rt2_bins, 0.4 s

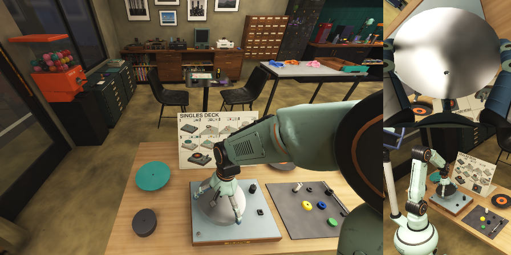R 349 78 108, -1 -1 -100, 90 44 -2, 142, tips 0 -95 137, 82 47 137, -83 48 137. Base. Camera 60 205 681, 79 -5 -61, -6 -100 0

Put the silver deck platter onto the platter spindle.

0 128 128 116 128 128 128 0 128 128 128 129 128 128 127 127 128 128 128 128
